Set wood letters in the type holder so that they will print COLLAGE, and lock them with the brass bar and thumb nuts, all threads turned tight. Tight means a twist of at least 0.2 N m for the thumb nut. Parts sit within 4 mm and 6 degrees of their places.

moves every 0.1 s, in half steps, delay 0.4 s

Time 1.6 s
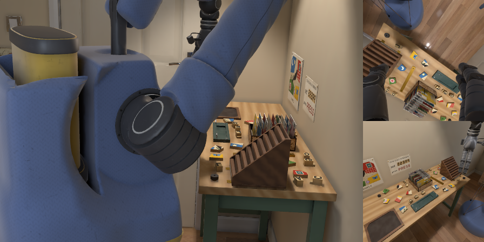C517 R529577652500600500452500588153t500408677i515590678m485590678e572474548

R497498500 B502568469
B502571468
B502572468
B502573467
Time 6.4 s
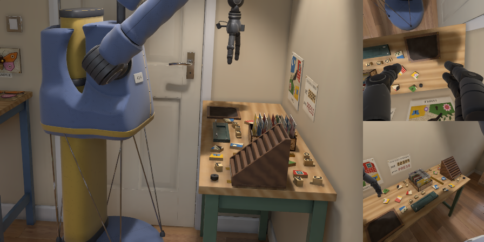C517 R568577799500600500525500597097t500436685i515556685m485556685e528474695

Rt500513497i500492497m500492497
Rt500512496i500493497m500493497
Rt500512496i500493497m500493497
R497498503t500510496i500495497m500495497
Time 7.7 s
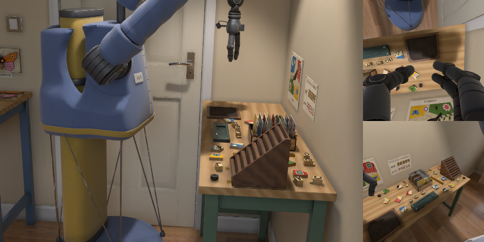C517 R568577799500600500526500597040t500468677i515530678m485530678e528474696

R528522378505482497500e483518378
R528522381507482495500e479522380
R529522379505484494500e476524384
R529520379504484495500e471524391
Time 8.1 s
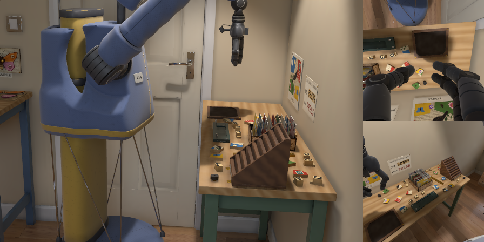C517 R572581782502600503518496598039t500469677i515530678m485530678e528476677

R529520379504484495500e467526395
R528520381504484493500e464528398
R528522381504484493500e460532400
R529522379505484494500e458534406
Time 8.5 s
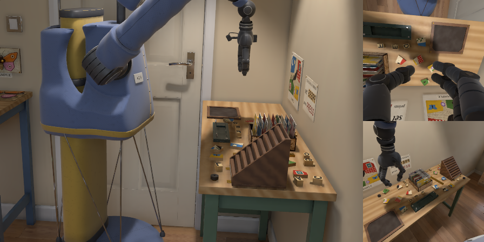C517 R579586755505599509504491599039t500469677i515530678m485530678e523480650

R529522379504484493500e456534412
R529520379504484493500e455536416
R528520381504484493500e455538422
R529520379504484493500e456536428
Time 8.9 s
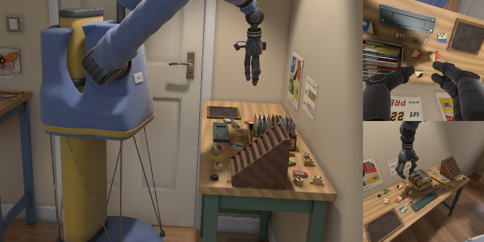C517 R585591728508599514491487599039t500469677i515530678m485530678e514486628

R529522379502484491500e456538433
R529522379502484491500e457538439
R529522379502484491500e459538443
R528520381504484493500e464536450
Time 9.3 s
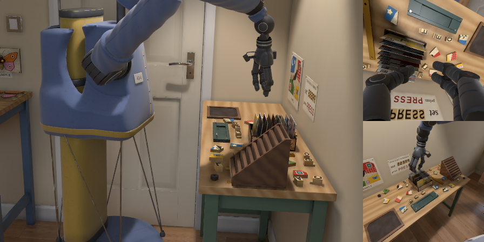C517 R592596701510598519478483596039t500469677i515530678m485530678e504494609

R529520379502484491500e466536454
R529520379502484491500e469536459
R529520379502486491500e478556454
R528522381502486491500e484560456
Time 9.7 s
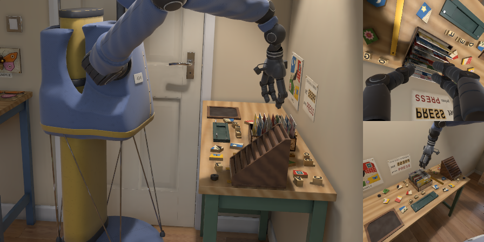C517 R599601675513596524465482592039t500469677i515530678m485530678e494501596

R529522382503484490500e488560461
R529522379502484488500e493556468
R529522379500486490500
R528524383500486490500e505548481
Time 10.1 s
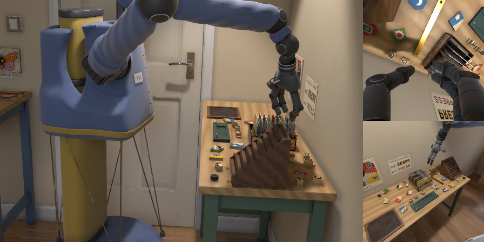C517 R606606648515595529453481587039t500469677i515530678m485530678e488510586

R527534385500486490500e511552483
R525548391502486491500
R523558405502488491500
R516562436501494493500
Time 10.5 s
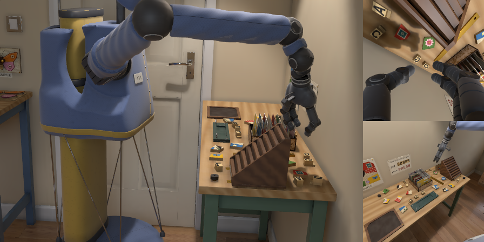C517 R612611621518592533442483580039t500469677i515530678m485530678e485521579

R508552471498498496500
R502528494
Re505518497
R496496505498500499500
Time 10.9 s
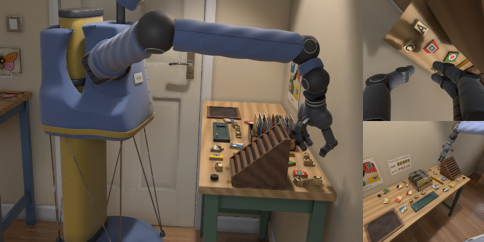C517 R618622597520590538433485573039t500469677i515530678m485530678e488530577

hold
Rt500493500i500496501m500507501
hold
R500496503i500495501m500507501
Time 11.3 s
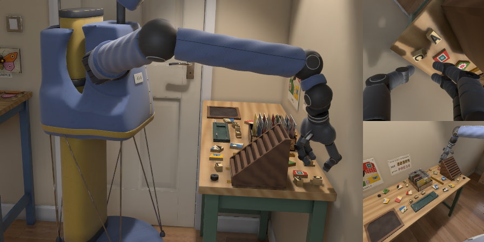C517 R619629593521590538432486572039t500469677i515530678m485530678e489535576

Ri500494500m500507500
Rm500506500
Rm500506500
Rm500506500
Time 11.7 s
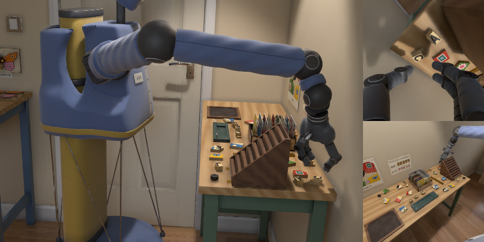C517 R619630593521590537432486572044t500464677i515527679m485534678e489536575

Ri500499500m500506500
hold
hold
hold
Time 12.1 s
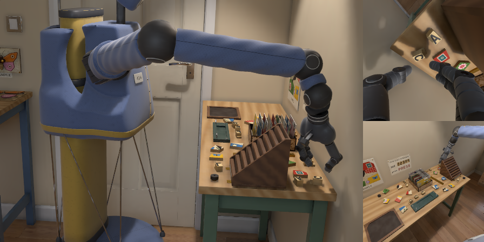C517 R620630593521590537432487572047t500462677i515522679m485541679e489536575

hold
hold
hold
R497494503
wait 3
R505522504
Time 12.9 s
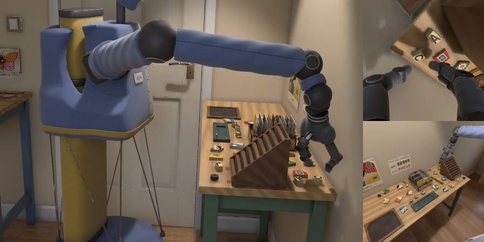C517 R620630593521590537432486572050t500462677i515521678m485547679e489536575

R508544506
R505550504501500498500
R500536503
R497518503
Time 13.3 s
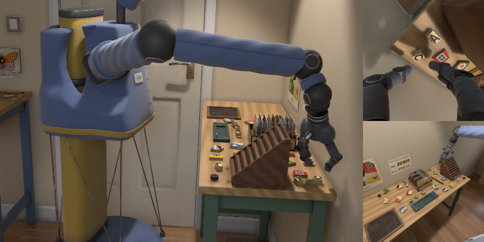C517 R619629593522590537432487572050t500462677i515521678m485547679e489535575

hold
hold
hold
Rt500508500i500496501
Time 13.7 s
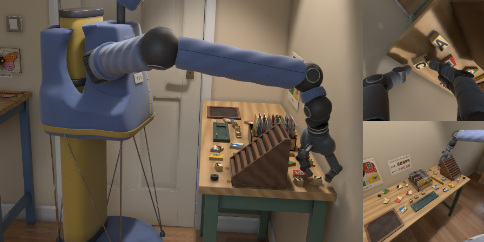C517 R621639593522590538432486572050t500462677i515521678m485547679e491541574

Ri500495500
Ri500494500
Ri500493498
Rt500504499i500492497
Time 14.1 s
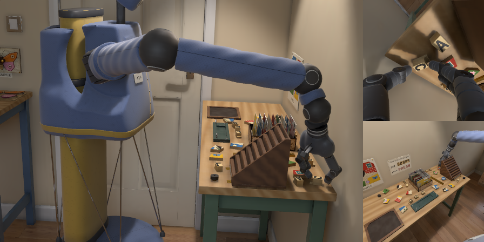C517 R621640593522590538432486572050t500462677i515521679m485547679e491541574

Rt500505499
Rt500507498
Rt500508498i500494498
Rt500509497
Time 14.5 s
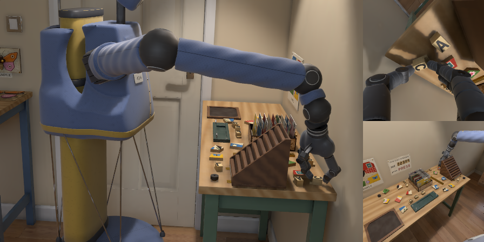C517 R621640593522590538432486572041t500468677i515517679m485547679e491541574

Rt500509498
hold
hold
R496470502
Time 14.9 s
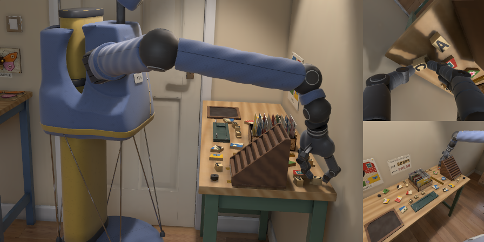C517 R621640593522590538432486572040t500470677i515517679m485547679e491541574

R492440501
R485406506e491458508
R480386509e484446510
R476374519
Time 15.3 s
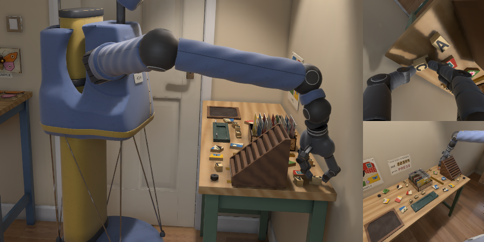C517 R621640593522590538432486572038t500472676i515519679m485547679e491541574

R468378530499498502500
R459390547499494502500
R452404564500494500500
R443430585500494500500e457476493
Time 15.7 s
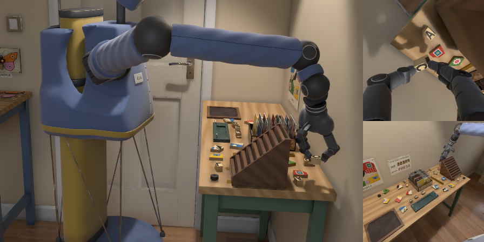C517 R617619594523590538432487572038t500472676i515519679m485547679e486533575

R437456599500492500500e458488489
R437484609500490500500e463504485
R437506611501490498500e468518482
R439516613501490498500e473522483
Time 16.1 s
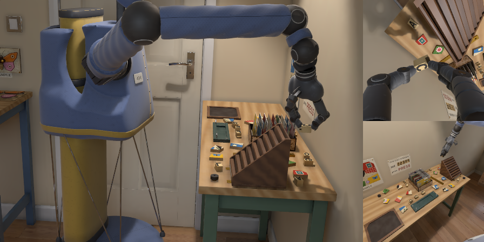C517 R608597605522590538430488570038t500472676i515519679m485547679e478523575

R439518613501492498500e479520485
R438518614501492498500e486518489
R438518614503490500500e489514491
R438518614503490500500
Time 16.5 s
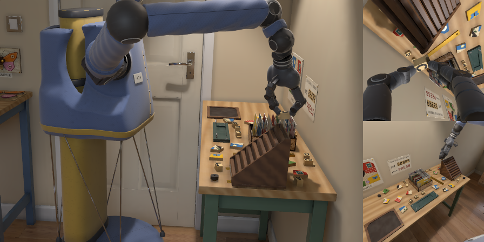C517 R595595628521590538425490566038t500472676i515519679m485547679e469523572

R439518613501490498500
R438518614501490498500
R438518614501492498500e513502503
R439522613501492498500e518496507
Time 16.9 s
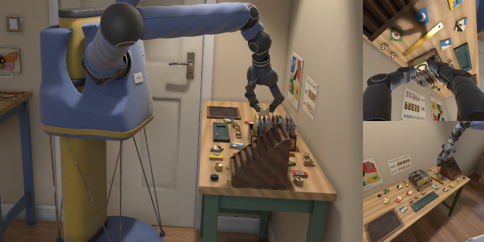C517 R582600651520590539422491561038t500472676i515519679m485547679e465525570

R439526613501490498500e526498509
R441536610503490500500e535504511
R445550602503492500500e544508513
R452572587501494498500e551520511
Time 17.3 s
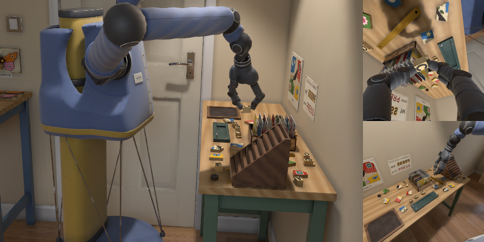C517 R569604675519590539418493557038t500472676i515519679m485547679e467525570

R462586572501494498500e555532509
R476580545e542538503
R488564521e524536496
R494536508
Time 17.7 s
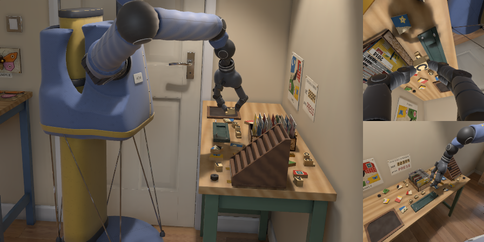C517 R557613697518590540415494552038t500472676i515519679m485547679e475523574

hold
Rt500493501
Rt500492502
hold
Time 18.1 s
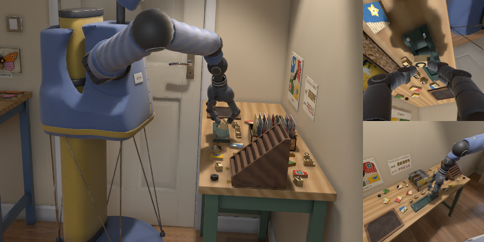C517 R553629704518589541414494550033t500476675i515514678m485547679e485528576

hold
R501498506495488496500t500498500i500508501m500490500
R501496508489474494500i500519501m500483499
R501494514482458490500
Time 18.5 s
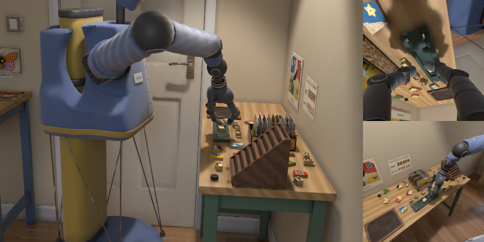C517 R553629704518589542414494550035t500471676i515510677m485547679e486529576

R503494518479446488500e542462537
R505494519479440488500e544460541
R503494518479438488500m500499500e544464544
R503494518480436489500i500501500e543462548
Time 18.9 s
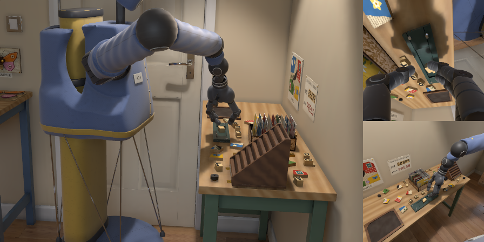C517 R553629705515591539408499538037t500469677i515521678m485536678e488528578

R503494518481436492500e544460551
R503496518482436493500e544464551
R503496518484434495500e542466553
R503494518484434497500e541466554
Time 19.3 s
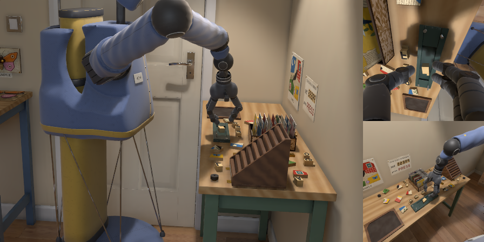C517 R554629709508595530401511493039t500469677i515529678m485530678e498519587

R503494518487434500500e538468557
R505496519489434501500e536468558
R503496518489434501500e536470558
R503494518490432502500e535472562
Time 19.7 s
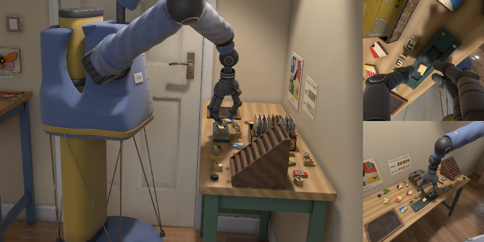C517 R554628711500598520417511446039t500469677i515530678m485530678e508510599

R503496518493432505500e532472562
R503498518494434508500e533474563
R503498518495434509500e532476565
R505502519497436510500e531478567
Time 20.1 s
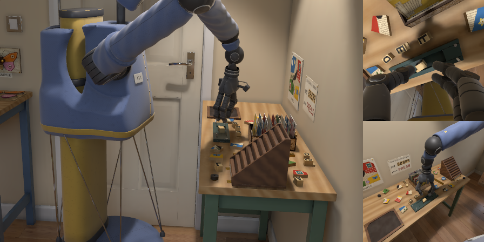C517 R555628715492599510453505412039t500469677i515530678m485530678e516503613

R505506517497438510500
R501512514498450509500
R501514511499466507500
R499510504500484503500
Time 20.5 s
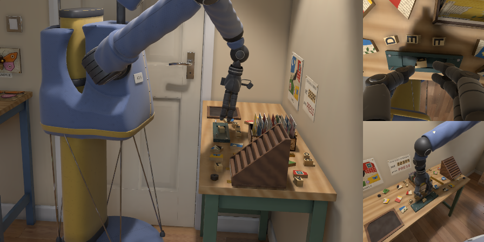C517 R556628718483599500502500400039t500469677i515530678m485530678e523497627

hold
R499498502500500500500
hold
hold
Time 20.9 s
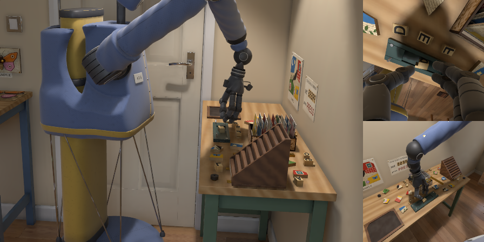C517 R557631720478597492534500406039t500469677i515530678m485530678e529494639

hold
hold
hold
R499498502
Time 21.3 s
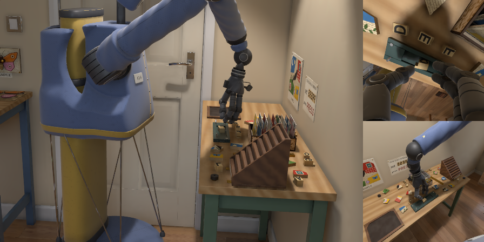C517 R557631720478597492534500406039t500469677i515530678m485530678e530494639

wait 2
Rt500501500i500507500m500498500
hold
Ri500507500
Ri500506500
hold
Ri500503500
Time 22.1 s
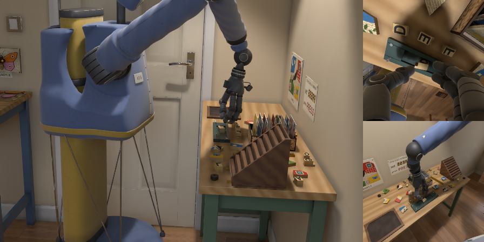C517 R557631720478597493534500406039t500469677i515531678m485530678e530494639

hold
hold
hold
R497516503
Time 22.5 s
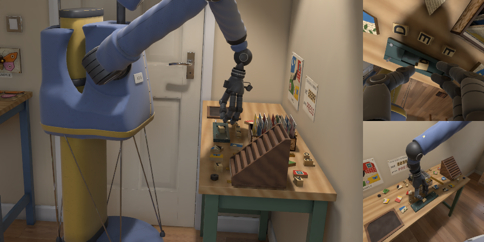C517 R557631720478597493534500406042t500470676i515539678m485528678e530494639

R497534503
R499538502
R499532502
R496526502
R499520502e509512502
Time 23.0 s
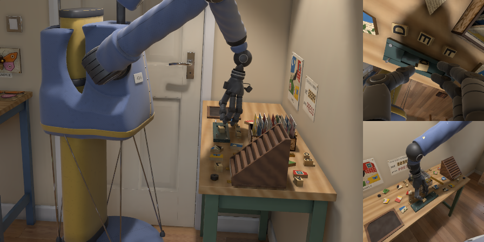C517 R557633720478597492534500406042t500470676i515540678m485528678e530495639

R499510502
hold
hold
hold
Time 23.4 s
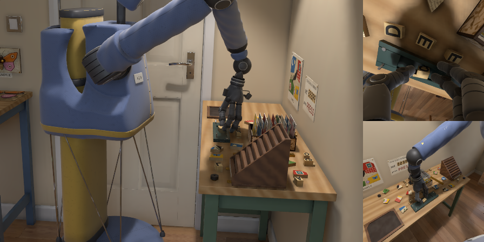C517 R557640720478597493534500406042t500470676i515540678m485528678e534500640

Rt500506500m500496501
hold
Rm500496501
Rm500495500
Rm500495500
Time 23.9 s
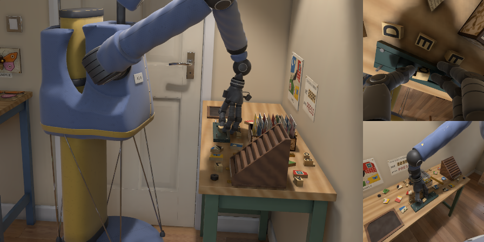C517 R557641720478597493534500406042t500470676i515540678m485528678e535501640

Rt500501500m500494500
Rt500502500m500494500
Rt500503500m500493499
Rt500504500
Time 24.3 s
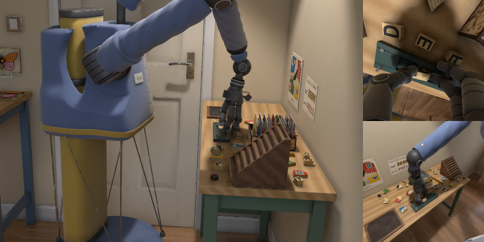C517 R557641720478597493534500406034t500475677i515540678m485524679e535501640

Rt500505499
Rt500506498
hold
R499494502
R499472502
R501448506501500496500
R512442517502500478500
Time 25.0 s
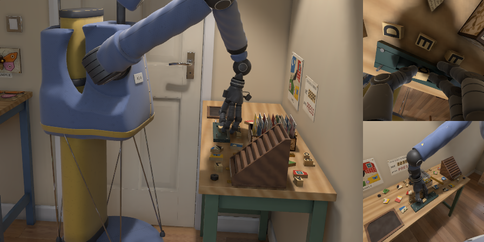C517 R557641720478597493534500406033t500476677i515540678m485522680e534501640

R522450531503500461500
R528468538505498453500e472466500
R531484541506498448500
R531492541505500447500
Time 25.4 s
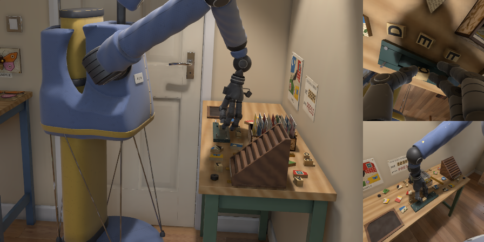C517 R557636720480598493534500406033t500476677i515540678m485522680e532497639

R531496541506498448500
R530498542507498447500
R530500540506498445500e525494561
R530504540506498445500e537496587
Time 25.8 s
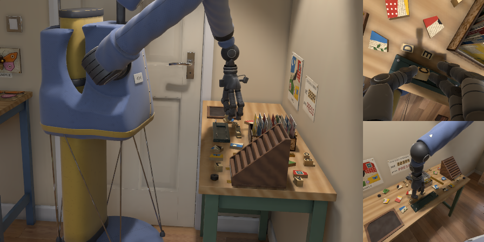C517 R564629727512599496534492406033t500476677i515540678m485522680e526490640

R531508541506498445500e549508607
R528516538506500448500e571542612
R525524536504500454500e586572616
R517532527504498467500e564556617
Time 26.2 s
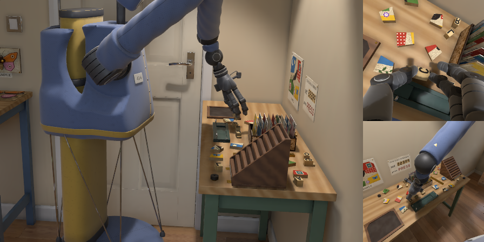C517 R571629735548588500530484406033t500476677i515540678m485522680e529487650

R507538516502498481500e530520615
R499528507e509502577
Re505504532
hold
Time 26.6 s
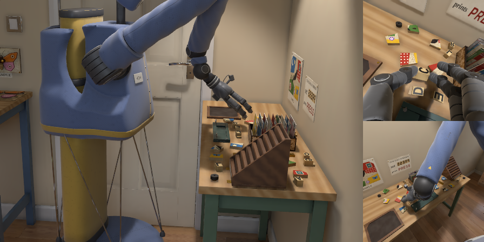C517 R579631743576565504524479405033t500476677i515540678m485522680e542494673

hold
hold
hold
R499500504497502500500
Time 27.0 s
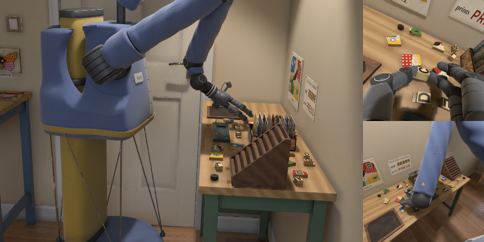C517 R580637745581559506523478405033t500476677i515540678m485522680e546496689

R499504504494502501500
R496508505494502501500
R496510505494502501500
R497510503
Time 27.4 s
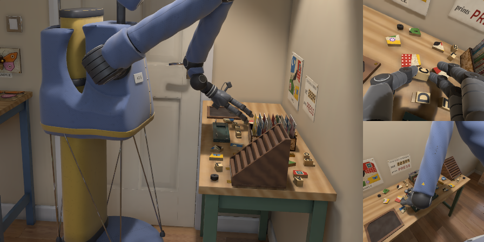C517 R580637745581559505523478405033t500476677i515540678m485522680e546496689

R499508502499502502500
R499504502
hold
hold
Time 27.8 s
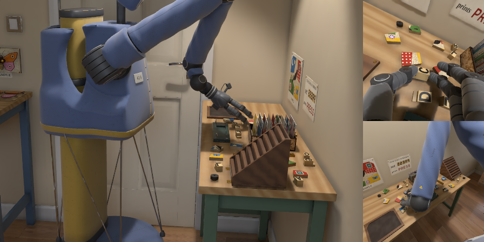C517 R580639745580559502521474406033t500476677i515540678m485522680e546496696

hold
hold
R493500502
R490502502
R489504501
